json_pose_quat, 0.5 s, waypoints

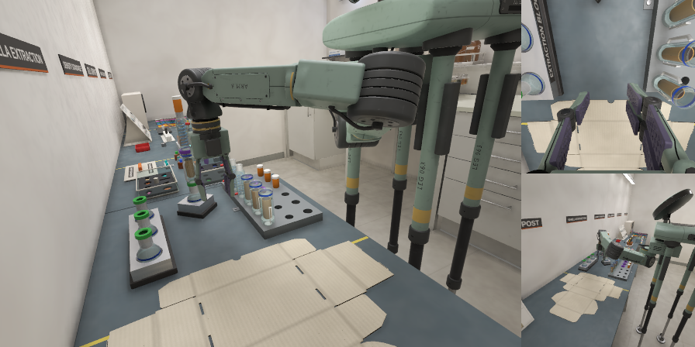R 638 -16 936, 0 0 -100, -100 0 0, 52. Base. Camera 758 586 1200, -34 -87 -36, -91 40 -8
{"arm": {"position": [0.638, -0.016, 0.936], "rotation": [0.003, -0.708, 0.706, 0.000], "gripper": 0.052}, "base": [0.000, 0.000, 0.000]}

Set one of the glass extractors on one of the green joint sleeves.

{"arm": {"position": [0.515, -0.008, 0.937], "rotation": [0.001, -0.706, 0.708, 0.000]}}
